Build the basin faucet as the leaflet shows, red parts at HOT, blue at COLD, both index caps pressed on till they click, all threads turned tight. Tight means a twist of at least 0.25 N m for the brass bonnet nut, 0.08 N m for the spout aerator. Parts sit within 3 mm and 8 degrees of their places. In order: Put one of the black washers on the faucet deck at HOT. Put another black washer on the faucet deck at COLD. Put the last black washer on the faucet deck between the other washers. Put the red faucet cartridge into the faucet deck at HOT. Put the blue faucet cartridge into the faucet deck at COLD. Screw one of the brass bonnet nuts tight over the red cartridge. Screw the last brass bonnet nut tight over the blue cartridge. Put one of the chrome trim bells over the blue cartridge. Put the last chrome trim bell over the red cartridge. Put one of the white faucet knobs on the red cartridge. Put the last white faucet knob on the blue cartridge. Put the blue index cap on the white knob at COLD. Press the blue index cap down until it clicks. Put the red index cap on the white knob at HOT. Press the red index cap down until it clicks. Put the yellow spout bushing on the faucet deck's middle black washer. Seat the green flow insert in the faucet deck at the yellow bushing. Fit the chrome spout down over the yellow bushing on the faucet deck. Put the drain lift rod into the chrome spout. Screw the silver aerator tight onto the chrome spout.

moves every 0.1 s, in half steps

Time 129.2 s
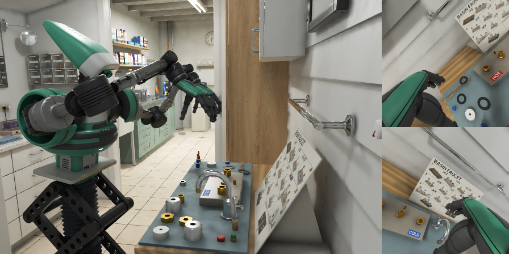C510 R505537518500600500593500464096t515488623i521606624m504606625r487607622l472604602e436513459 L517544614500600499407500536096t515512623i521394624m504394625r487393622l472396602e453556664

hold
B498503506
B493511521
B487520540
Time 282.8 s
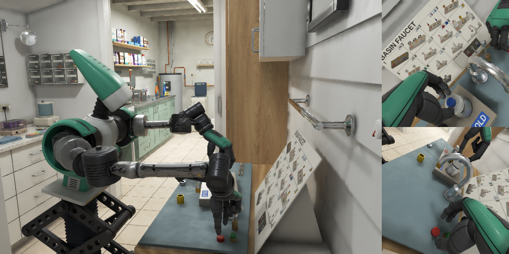C510 R518602449501600503528497596039t515520625i524574626m506574625r490540566l479539560e439560453 L523582513500600500410500544024t514474625i524435625m506435626r490457556l478459551e488557607

Lr500502507l501502506
Lm500500499r500501504l500501503
Lt500495500i500504500m500506499r500501506l500501506
hold
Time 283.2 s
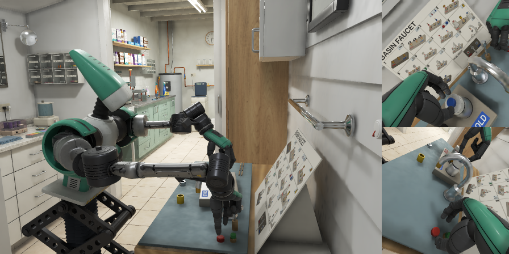C510 R518602449501600503528497596039t515520625i524574626m506574625r490540566l479539560e439560453 L523582513500600500410500544022t515472624i524435625m506436625r490460563l478461557e488557607

Li500504500r500500503l501500503
Lt500496500i500504500m500504500
Lt500496500i500504500
Lt500496500
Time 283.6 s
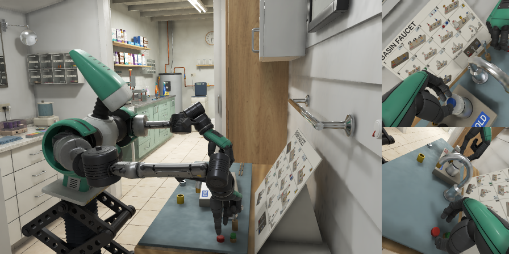C510 R518602449501600503528497596039t515520625i524574626m506574625r490540566l479539560e439560453 L523582513500600500410500544010t515466624i524441625m506442625r490460566l479461560e488557607

Lt500495498m500502499
Lt502483494i498508497m500509496r500500498l500500498
L500504500t500497499i500501499m500501499r500501500l500500499
L500514500t501489496i499506498m500505498r500500498l500500498
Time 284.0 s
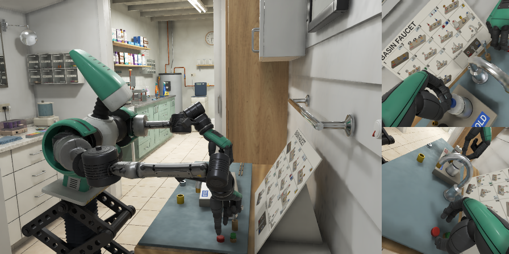C510 R518602449501600503528497596039t515520625i524574626m506574625r490540566l479539560e439560453 L523582513500600499410501544000t516456621i523446624m506447623r490460565l479461559e488557607

L500522500t501489496i499506498m500504498r500500497l501500497
L500520500t502480491i498510496m499509496
L501526503502500501500t501488495i499507497m500505498r500500497
L502532501t501495498i499504498m500502499r500500497l500500498
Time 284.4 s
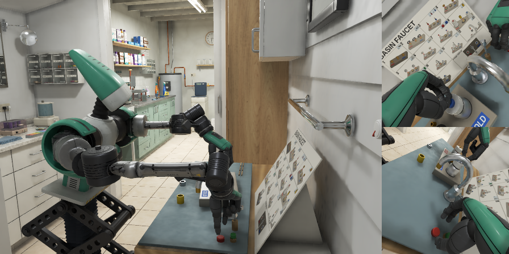C510 R518602449501600503528497596039t515520625i524574626m506574625r490540566l479539560e439560453 L523584513501600499410502544000t516452620i523445624m505449622r490460562l479461556e488558607

L504534501t500501501i499502500m501499501l500500498
Lt499506502i499500500m500496502r500499498l500499498
Lt499505502i500502500m500498502
Lt499503502i500503499
Lt500502502i500504499m500499502r499499499
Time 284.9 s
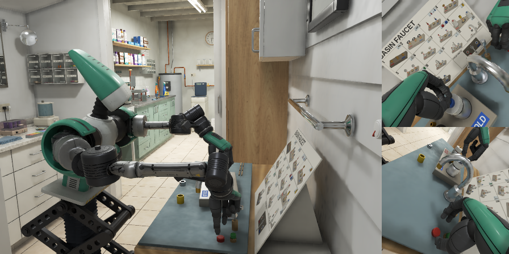C510 R518602449501600503528497596039t515520625i524574626m506574625r490540566l479539560e439560453 L523584513501600498410502544000t516453620i523444625m506449621r490459559l479460553e488559607

R504502500t500504500i500496500m500498501 L503528503t500503502i499503499m500498502r500499500
R506516496t500506500i500494500m500496501 L504512501t499510503i500497500m500493503r500500501l500500501
R507530494i500494500m500495500 L499494502t499521504i501487501m501483504r500502503l500501504e499486497
R504536495t500505500i500494500m500494500 L487476501502498501500t498529504i500481500m501477503r500501506l500501503
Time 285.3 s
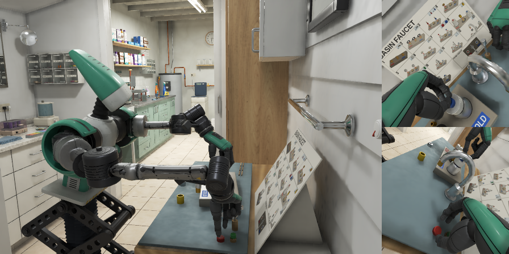C510 R518605448501600503528497596030t515525625i524569626m506570626r490540566l479539560e439561454 L523584513501600499410501544000t516457621i524440625m506444623r490460560l479460555e488558607

R501530498t500505500i500494500m500494500 L465462501500494500500t499528503i500484500m501478502
R497524501t500505500i500493500m500495500 L432472503501492498500t499514501m500489500l500500502
R497514501t500505500i500493500m500494500 L407494502501492498500t500505500m500497500r500500502
R499508502t500504500i500493500m500494500 L396518502501492498500e500504500
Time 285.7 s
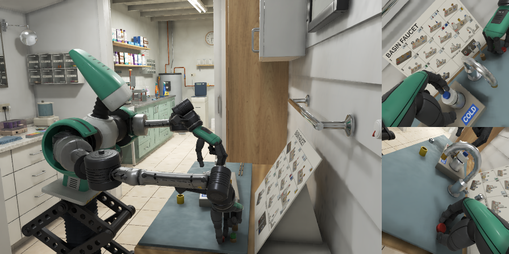C510 R519610448501600503528497596018t515530625i524562626m506563626r490540566l479539560e439563454 L512579514502600500408502540045t515483624i524424625m507423625r490460565l478461558e488555607

R500504500t500499500i500499500m500494500 L394526501500490500500l501500502e500502496
Rt500503499i499496499m500499499 L396532502500490500500e497486490
Rt500508498i499494498m500498498r500500499l500500499 L397538500500492500500e496472488
Rt501513497i499492498m500497498r500500497l501500497 L399544501500492500500e493470480
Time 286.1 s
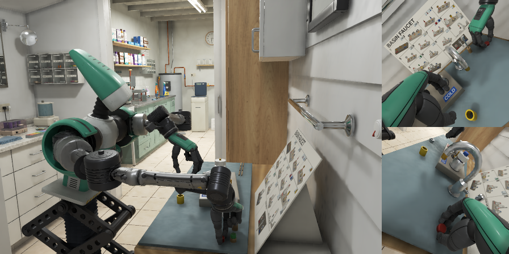C510 R519610448501600503528497596016t515529625i524560626m506561625r490541566l479539560e439563454 L491585514503600499406503534044t515483624i524424625m507424625r490460566l479461560e488553606

Rt501514496i498492497m500495498 L405548501500490500500e491476473
Rr500500497 L426544501500492500500e491476475
R502498501r500500497l501500497 L450540502500494500500e493486480
R502472501 L476524501e495498485
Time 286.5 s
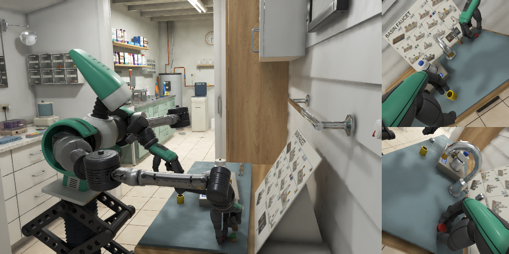C510 R518610448501600503528497596014t515531624i524560626m507560625r490540562l479539556e439563454 L475595515504600499404504528044t515483624i524424625m507424625r490460566l479461560e486549601

R502440501r500500497 Le499504493
R500408500r500500497l500500498
R499392502t501511498i499492498m499496499l500500498
R500386506500504500500t501509498i499493498m499497499r500501497
